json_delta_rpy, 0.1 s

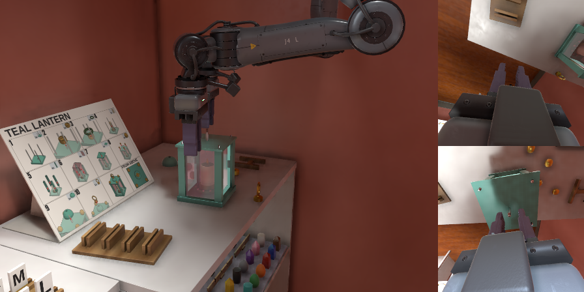R 304 5 226, 0 0 -100, 13 -99 0, 30. L 201 290 244, 0 0 -100, 22 -98 0, 24. Base. Camera -208 1074 522, 39 -87 -30, -91 -40 0

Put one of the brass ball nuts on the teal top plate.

{"right": {"position": {"x": 8.9, "y": -15.4, "z": 0.4}, "rotation": {"roll": -0.2, "pitch": -0.1, "yaw": 8.1}, "grip": 0.45}}
